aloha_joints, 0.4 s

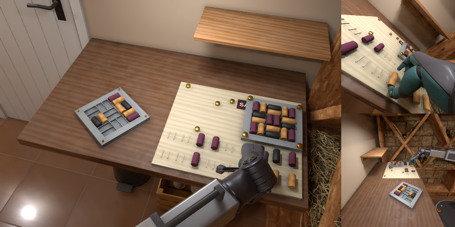R joints 54 90 135 32 -58 -49, 545 -516 900, 12 -2 -99, 96 -25 12, 31, tips 15 12 122, 15 80 123, 6 36 87, -9 32 79, -18 32 70. Torso joints 584. Base. Camera 42 -300 1725, 66 1 -75, 1 -100 0
[0.944, 1.573, 0.135, 0.556, -1.012, -0.849, 0.33, 0.015, 0.012, 0.122, 0.015, 0.080, 0.123, 0.006, 0.036, 0.087, -0.009, 0.032, 0.079, -0.018, 0.032, 0.070, 0.584, 0.000, 0.000, 0.000]

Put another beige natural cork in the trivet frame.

[0.943, 1.559, 0.134, 0.560, -0.999, -0.858, 0.25, 0.015, 0.012, 0.122, 0.015, 0.075, 0.123, 0.006, 0.036, 0.086, -0.009, 0.031, 0.078, -0.018, 0.032, 0.071, 0.584, 0.000, 0.000, 0.000]
